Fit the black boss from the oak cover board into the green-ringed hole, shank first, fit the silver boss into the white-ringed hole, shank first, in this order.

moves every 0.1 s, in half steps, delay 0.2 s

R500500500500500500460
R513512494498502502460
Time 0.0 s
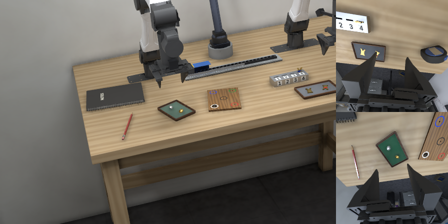C528 R478701670501600502597499523075 L620703705498600501597501524075

R534532484498502502463
R563556479497502505500
R595580475495502505500
R620596479495500505500
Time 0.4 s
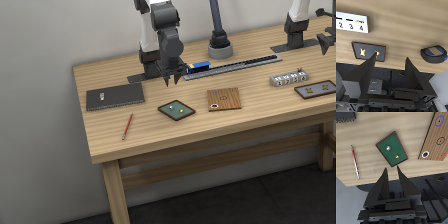C528 R480702670501600501597499523024 L620703705498600501597501524075

R632600487494500503500
R629588496492500501500
R622572501490502500500
R602560505490502500500
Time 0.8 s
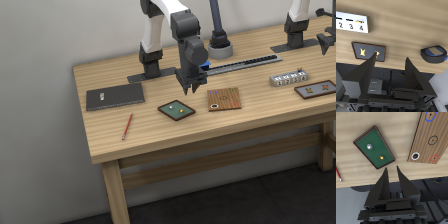C528 R497713668500600500596500527024 L620703704498600501597501524075

R580552506492502501500
R552552507499504504500
R526556510503504508500
R509552507506504509500
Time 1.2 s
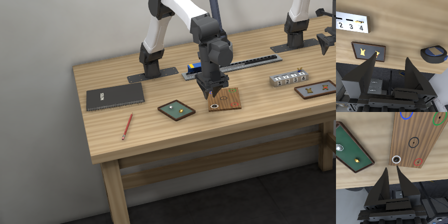C528 R511718670503600496596499529024 L620703704498600501597501524075

R501542504
hold
hold
hold
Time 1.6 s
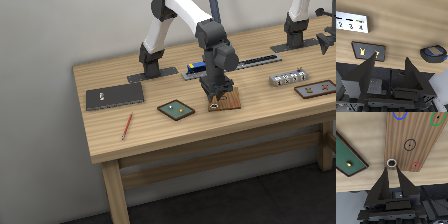C528 R512721670501600497596500529024 L620703705498600501597501524075

R501526506505510505500
R501528506507518505500
R501534508509516505500
R497540509511512506500
R497540509
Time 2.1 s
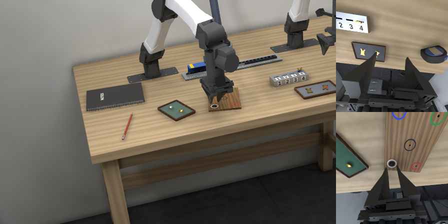C528 R512722671500600498597500525024 L620703705498600501597501524075

R497538509509504507500
R497540509509502507500
R495542509511502506500
R495540509
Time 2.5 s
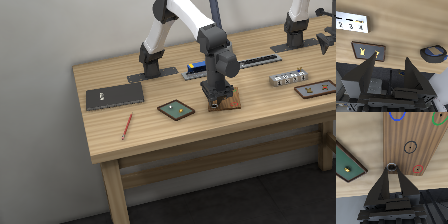C528 R512725671498600501597501524024 L620703705498600501597501524075

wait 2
R497530507507502505489
R499520504505500503500
R498518502
R498518502503500504496
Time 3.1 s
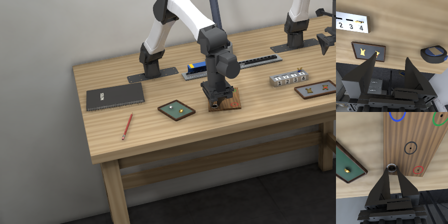C528 R512726671499600501597501523015 L620703705498600501597501524075

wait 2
R505480495493500497500
R513446492486500490500
R524430498481502487500
R538422508477502484500
R561420534478502481500
R580432565483500483500
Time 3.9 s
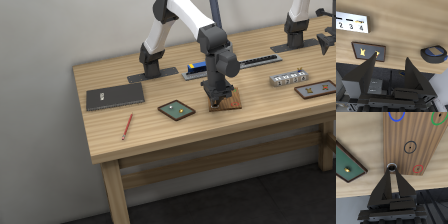C528 R513722671501600498597499523015 L620703705498600501597501524075

R589458590492498487500
R587480603498498490500
R575498605503498495500
R560512597506500499500
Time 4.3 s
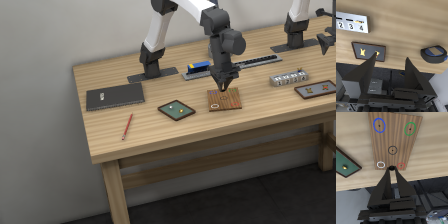C528 R524714681507599492596495527015 L620703704498600501597501524075

R541534582509502505500
R526552569512502510500
R514556546512504510500
R505556528512504510500
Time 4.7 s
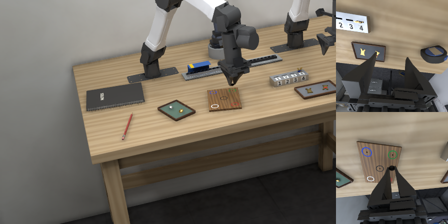C528 R530718694504600497595497530015 L620703705498600501597501524075

R501552516
hold
hold
hold
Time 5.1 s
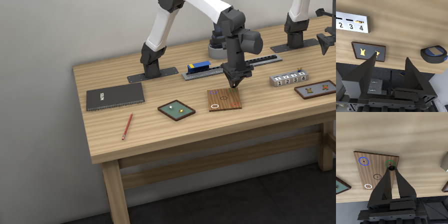C528 R531723697501600500595499530015 L620703705498600501597501524075

hold
R500508502504494499500
R498498498502486498500
R495496497502480498500
R496496499501476496500
hold
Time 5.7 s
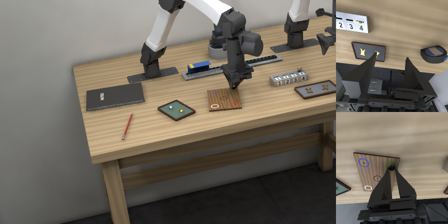C528 R530723697501600500595499531015 L620703705498600501597501524075

R500496500502486498500
hold
hold
hold
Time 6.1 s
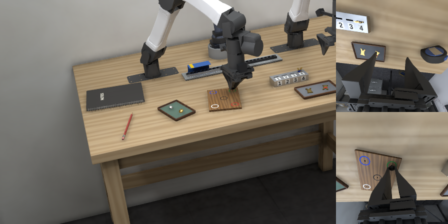C528 R530723696501600500593499538015 L620703705498600501597501524075

R505496503503492495500
R503496504503490495500
hold
hold
hold
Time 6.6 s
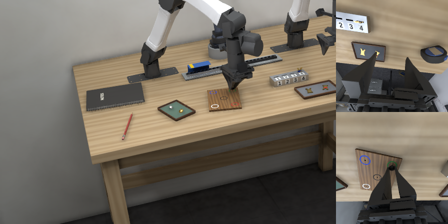C528 R529723697501600501592499539015 L620703705498600501597501524075

hold
hold
R505498503504498497500
R505496505504500497500
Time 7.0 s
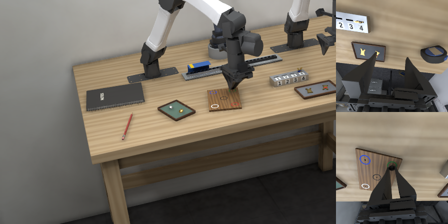C528 R530723697501600501591498541015 L620703705498600501597501524075

hold
R505496503
hold
R505496503502500498500
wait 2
R500506502502504502500
R498516502503506504500
R496522503505506505500
R494526503505504507500
R495532505
R495534505508504509500
R495536505508504509500
R493534505508504509500
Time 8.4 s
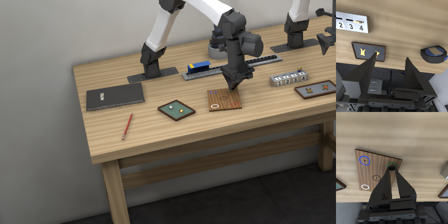C528 R529724697500600502592499540015 L620703705498600501597501524075

R495532505
R495528505
R500510500502502502500
R504490497497500496500
R506486497
hold
R504486497
hold
R504486497497500496510
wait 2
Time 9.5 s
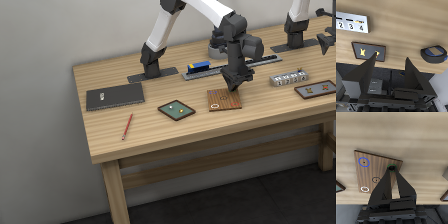C528 R529725697499600503592499540015 L620703705498600501597501524075

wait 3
R503466491492500491500
R500448488488498488500
R490436479482490489500
R477430472478482492500
R453440464477470498500
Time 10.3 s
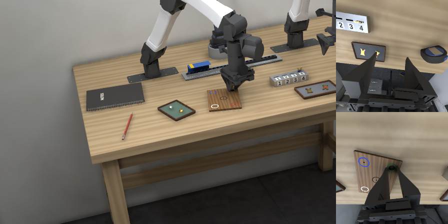C528 R529724697501600502592499540025 L620703705498600501597501524075

R428458460479460510500
R407476457483454519500
R399486459484448525500
R398488461487446529500
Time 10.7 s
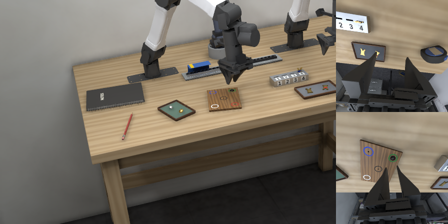C528 R526716693505600493587499549025 L620703705498600501597501524075

R398486463489444530500
R400482463491444530500
R402480460493444532500
R400480463496446533500
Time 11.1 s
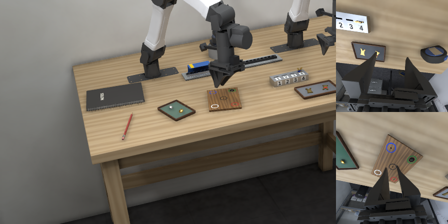C528 R515716688496599489574511566025 L620703705498600501597501524075

R400480465498446533500
R401480469500444535500
R401478470502444536500
R405478470504444536500
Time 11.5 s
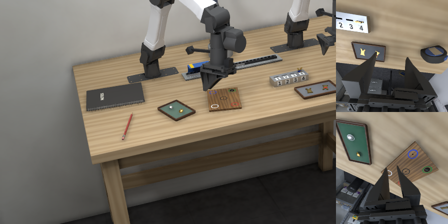C528 R504716683486598486556520580025 L620703705498600501597501524075

R407480469507444537500
R407480469510446537500
R408480471513446538500
R410480473515446538500
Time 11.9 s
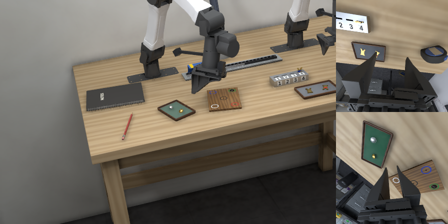C528 R493716680476596484534524591025 L620703705498600501597501524075

R413482477517446538500
R418494482523450539500
R423508487527454538500
R434518491528462534500
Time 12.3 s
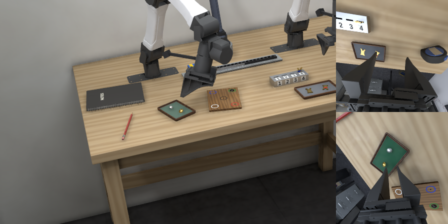C528 R482716677465592485511520597025 L620703705498600501597501524075

R445528497528470532500
R458536501527480528500
R468540505524488522500
R475532506
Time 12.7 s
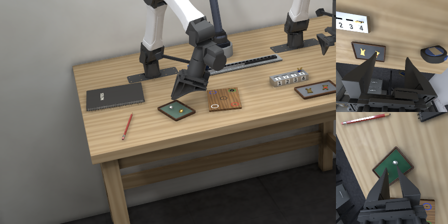C528 R475717675456589487494511599025 L620703705498600501597501524075

R479520506
R481510505
hold
hold
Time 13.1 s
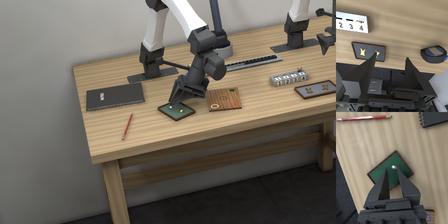C528 R474721675452587492490504599025 L620703705498600501597501524075

R492514501509494507500
R500522498511492504500
R500528500513492506500
R500530500513494506500
R500526500
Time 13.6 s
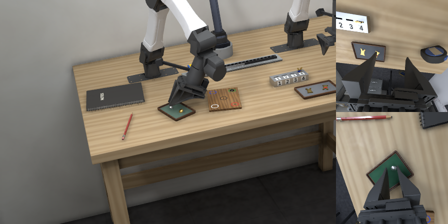C528 R473722676451587493489502599025 L620703705498600501597501524075

hold
hold
hold
R502510498504496501500
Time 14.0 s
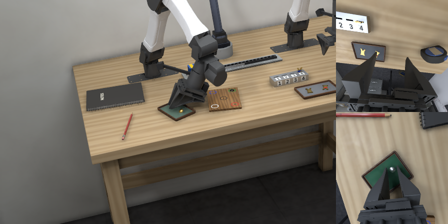C528 R473724676450586495488498599025 L620703705498600501597501524075

R500512498507496503500
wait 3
R500508498504496501500
hold
hold
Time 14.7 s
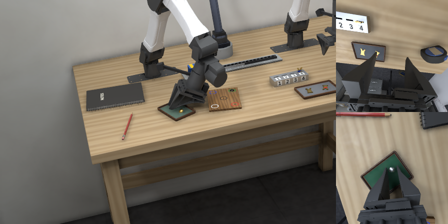C528 R473725676449586496487497599025 L620703705498600501597501524075

R502504498502498500487
R501500496500500498500
hold
R502500498498500498495
R504500497498500498495
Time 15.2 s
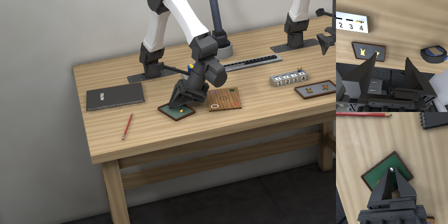C528 R473725676449586496487497599014 L620703705498600501597501524075

R504500497500500498504
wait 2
R508474490490500492500
R516450485481502485500
R530436485476506478500
R544426482470512469500
R562430483471520460500
R578442484474528456500
R588470491484530456500
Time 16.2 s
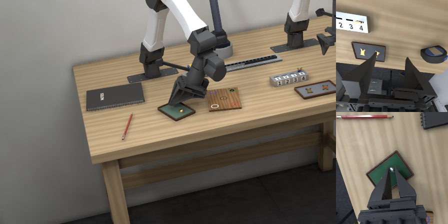C528 R475719674455589489489506599014 L620703705498600501597501524075

R591496498495532458500
R592508502499534462500
R590516505506534462500
R592520506508534466500
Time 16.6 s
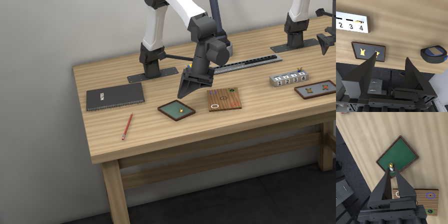C528 R485713671471594484502517598014 L620703705498600501597501524075

R595518508510534466500
R597512509510534466500
R597512509510532466500
R590522513513530469500
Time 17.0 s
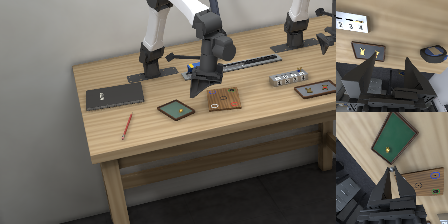C528 R497715670484598488518515597014 L620703705498600501597501524075

R580536517518528477500
R566546519520524484500
R550550518519518491500
R534548518518512497500
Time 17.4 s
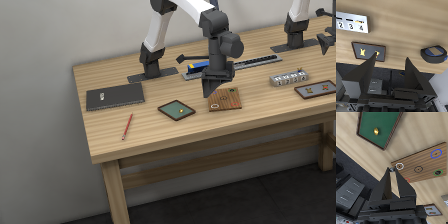C528 R508716669496600492531509595014 L620703705498600501597501524075

R521540517514508500500
R516528509
hold
R513512506
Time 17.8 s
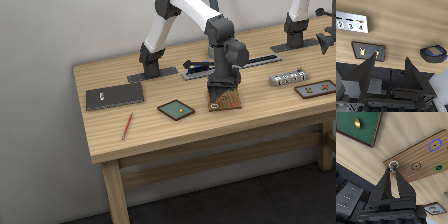C528 R511722671497600498536502593014 L620703705498600501597501524075

R513508504504502499500
hold
hold
R511504504504504497500
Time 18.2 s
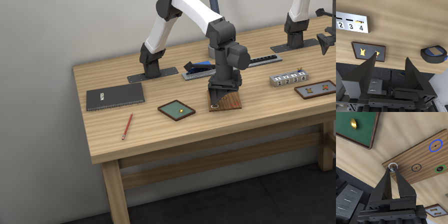C528 R511723671497600499536502593014 L620703705498600501597501524075

R507500503501506496500
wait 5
R500498502496516501500
R498496498492526503500
R498494498
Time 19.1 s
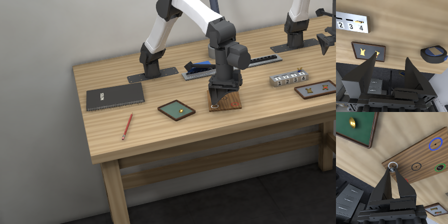C528 R512723671498600499538502593014 L620703705498600501597501524075

R497494496494518503500
hold
hold
hold
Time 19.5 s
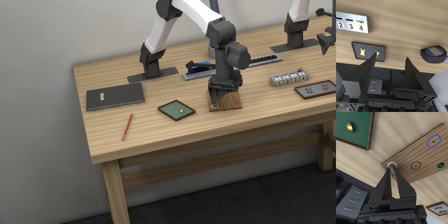C528 R512723671497600498545503589014 L620703705498600501597501524075

R497496494494506503500
R497496494494508503500
hold
hold
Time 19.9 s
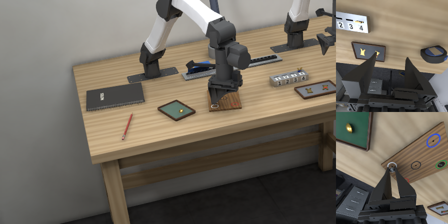C528 R512723671497600498546503589014 L620703705498600501597501524075

hold
hold
hold
R497512496501498504500
R496524501505492505500
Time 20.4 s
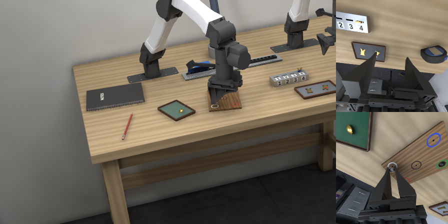C528 R511723671496600498547504588014 L620703705498600501597501524075

R496530501507492505500
R494534503
R494536503509494507500
R494536503
R495536505507496507500
R495536505507496507500
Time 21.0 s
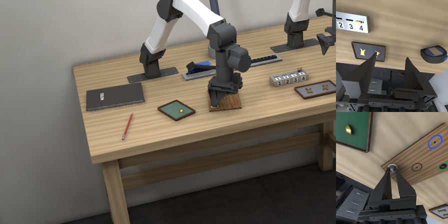C528 R511725672495600500546503589014 L620703705498600501597501524075

R495536505
R495532505
R498514500502498502500
R502494498498500498500
R504490497
R504488497495500497500
hold
hold
R502490498498500498510
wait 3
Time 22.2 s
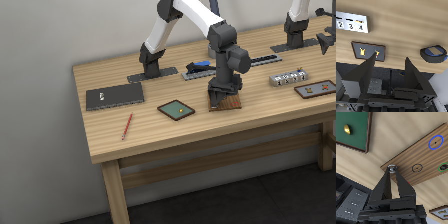C528 R511725672495600500545503589024 L620703705498600501597501524075

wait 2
R509464494490500492500
R511438496488500488500
R500410514493502493500
R486382535500502500500
R476356551
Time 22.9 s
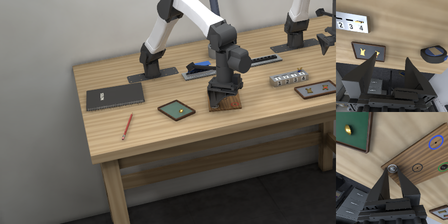C528 R511723671496600498545504589024 L620703705498600501597501524075

R475346555502502502500
R482370548500502498500
R490404534497502496500
R494442521
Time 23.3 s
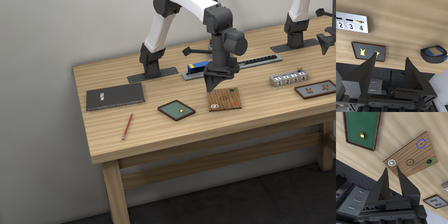C528 R509707676496600498545504589024 L620703705498600501597501524075

hold
hold
R505484505498502498500
hold
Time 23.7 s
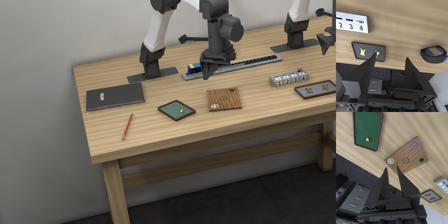C528 R507701678496600498546504589024 L620703705498600501597501524075

hold
hold
hold
hold
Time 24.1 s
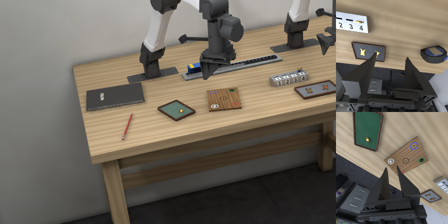C528 R507701678496600498546504589024 L620703705498600501597501524075

hold
hold
hold
hold
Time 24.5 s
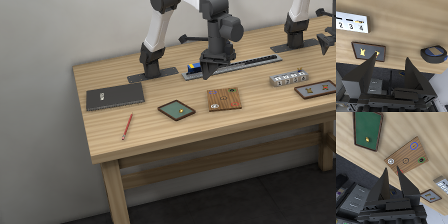C528 R507701678496600498546504589024 L620703705498600501597501524075

done
